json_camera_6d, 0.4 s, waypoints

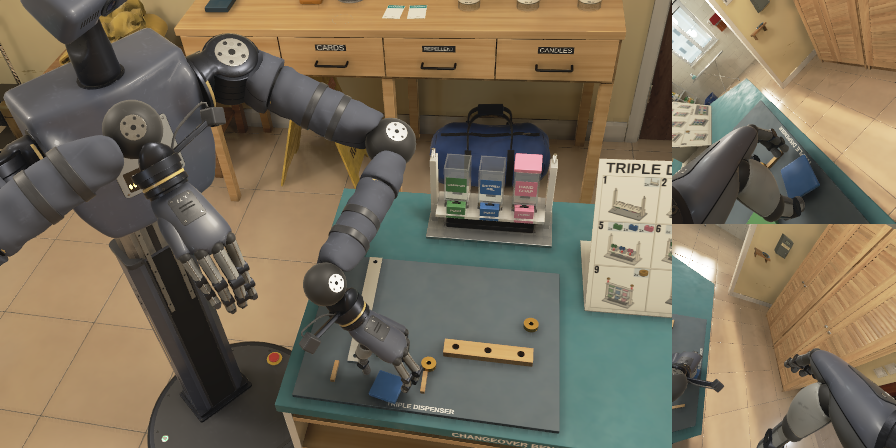R -153 64 936, 12 71 70, 63 49 -60, 96, tips 15 -12 123, 21 106 124, 4 106 125, -13 107 122, -28 104 102. L 91 273 1240, 12 71 70, -89 -23 38, 63, tips 15 -7 124, 24 -86 125, 7 -86 125, -10 -40 66, -21 -39 60. Base. Camera 1123, -12 -71 -70
{"right": {"position": [-0.153, 0.064, 0.936], "rotation": [0.766, -0.511, 0.390, 0.632, 0.488, -0.603], "gripper": 0.096, "thumb": [0.015, -0.012, 0.123], "index": [0.021, 0.106, 0.124], "middle": [0.004, 0.106, 0.125], "ring": [-0.013, 0.107, 0.122], "little": [-0.028, 0.104, 0.102]}, "left": {"position": [0.091, 0.273, 1.240], "rotation": [-0.434, 0.667, -0.606, -0.894, -0.231, 0.385], "gripper": 0.063, "thumb": [0.015, -0.007, 0.124], "index": [0.024, -0.086, 0.125], "middle": [0.007, -0.086, 0.125], "ring": [-0.010, -0.040, 0.066], "little": [-0.021, -0.039, 0.060]}, "base": [0.000, 0.000, 0.000]}

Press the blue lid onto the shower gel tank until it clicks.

{"right": {"position": [-0.152, 0.063, 0.937], "rotation": [0.766, -0.511, 0.390, 0.632, 0.487, -0.603], "gripper": 0.096, "thumb": [0.015, -0.012, 0.123], "index": [0.021, 0.106, 0.124], "middle": [0.004, 0.106, 0.125], "ring": [-0.013, 0.107, 0.122], "little": [-0.028, 0.104, 0.102]}, "left": {"position": [0.094, 0.295, 1.260], "rotation": [-0.432, 0.665, -0.609, -0.894, -0.230, 0.384], "gripper": 0.063, "thumb": [0.014, -0.007, 0.124], "index": [0.024, -0.086, 0.125], "middle": [0.006, -0.086, 0.125], "ring": [-0.010, -0.040, 0.066], "little": [-0.021, -0.039, 0.060]}, "base": [0.000, 0.000, 0.000]}
